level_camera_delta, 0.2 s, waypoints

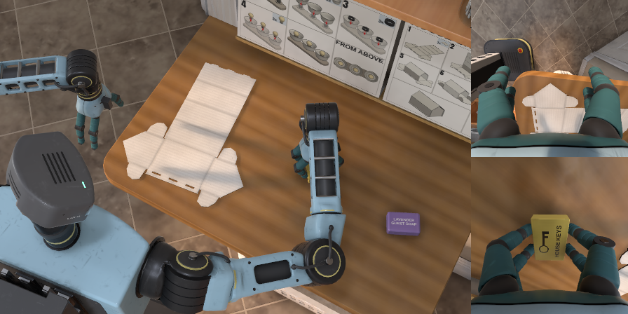R 121 1534 780, 1 100 0, -99 1 -15, 44, tips 19 -29 131, 19 31 131, -19 31 131, -19 -30 131. L -403 1506 901, -3 100 0, 41 1 91, 112, tips 19 66 131, 19 -66 131, -19 -66 131, -19 66 131. Camera 1582, -4 88 47, 100 5 0

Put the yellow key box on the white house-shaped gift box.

R385490514500460500485t500514497i500477494m500477494r500521494 L501500500
